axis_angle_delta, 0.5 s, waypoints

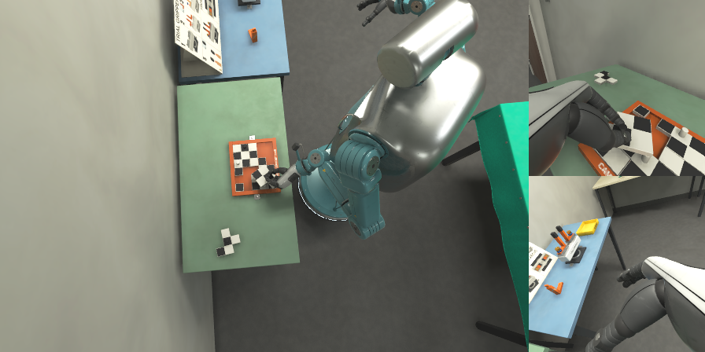R 319 -371 247, 51 63 -59, 54 -77 -35, 96, tips 15 -12 123, 21 106 124, 4 106 125. L 265 333 78, 71 16 -69, 21 -98 -1, 2, tips 15 -35 125, 16 -58 126, 7 -44 66. Base. Camera 97 578 1399, 14 -17 -98, -82 -58 -1

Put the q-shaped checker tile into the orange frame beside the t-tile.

right position: 0.0 0.0 0.0
left position: 4.6 -6.3 0.0; rotation: -0.01 -0.06 -1.00 22.0; gripper: 0.0; thumb: 0.1 -0.6 -0.2; index: 0.1 0.6 -0.2; middle: 0.0 0.0 -0.1
base: 0.0 0.0 0.0
